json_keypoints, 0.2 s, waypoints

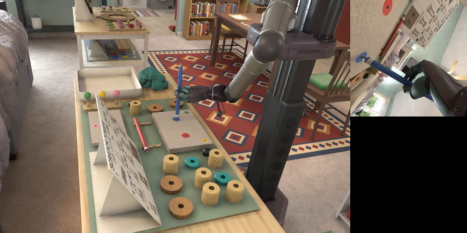R 452 -60 186, 53 -85 -8, 85 53 0, 12, tips 15 32 124, 23 59 125, 6 60 125, -10 43 56, -22 42 51. Base. Camera 881 1063 773, -30 -81 -51, -95 31 8
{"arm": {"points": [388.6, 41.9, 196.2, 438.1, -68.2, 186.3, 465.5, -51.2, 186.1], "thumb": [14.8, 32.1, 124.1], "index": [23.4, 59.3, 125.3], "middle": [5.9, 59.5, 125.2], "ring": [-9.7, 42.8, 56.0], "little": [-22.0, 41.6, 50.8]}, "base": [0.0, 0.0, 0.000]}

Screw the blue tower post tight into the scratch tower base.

{"arm": {"points": [387.6, 42.4, 193.1, 442.2, -64.5, 183.2, 459.3, -53.8, 183.1], "thumb": [17.2, 50.2, 118.1], "index": [21.5, 49.4, 121.9], "middle": [5.5, 52.3, 121.9], "ring": [-9.9, 42.2, 55.8], "little": [-21.5, 41.2, 51.6]}, "base": [-0.1, 0.0, 0.000]}
